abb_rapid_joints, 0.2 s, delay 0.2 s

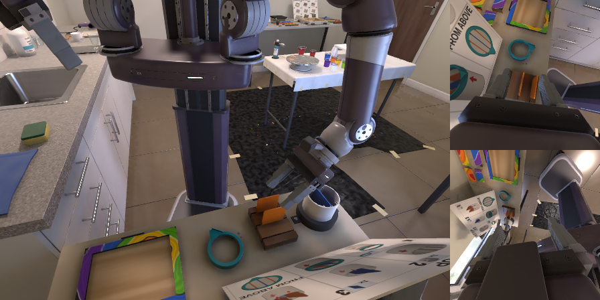R joints 4 9 -5 130 31 53 20, 347 -116 430, -2 41 -91, -69 -66 -28, 94. L joints 51 40 51 77 59 49 14, 357 326 144, 33 -60 -73, -88 -48 0, 60. Torso joints 860. Base. Camera 733 248 567, -77 -12 -63, -16 99 1
T_ROB_R: MoveAbsJ [3.8,8.8,-4.9,129.8,30.5,53.2,19.6], vmax, fine, tool0;
T_ROB_R: g_MoveTo 94.0;
T_ROB_L: MoveAbsJ [50.7,40.1,51.4,77.0,58.5,48.6,13.9], vmax, fine, tool0;
T_ROB_L: g_MoveTo 60.4;
Set_torso [859.9];
Set_base [0.0,0.0,0.0];

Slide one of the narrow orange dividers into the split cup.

T_ROB_L: MoveAbsJ [49.7,41.3,50.2,76.0,55.9,49.9,14.3], vmax, fine, tool0;
Set_base [0.0,-0.1,0.0];
